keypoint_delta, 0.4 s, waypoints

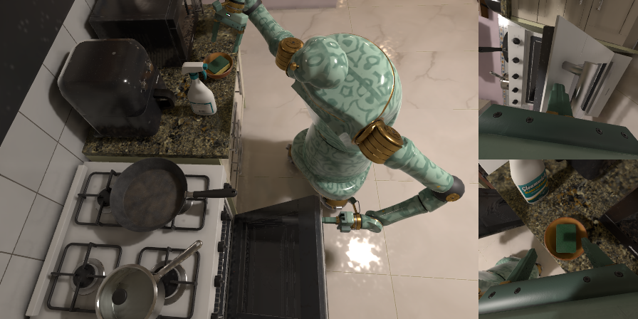R -119 759 885, -35 86 -37, -83 -10 55, 87. L 238 1192 317, -100 4 6, 4 100 -1, 0. Camera 1715, -7 89 46, 100 8 0

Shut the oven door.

R500500501500500500499501500 L420426506500494502500494502
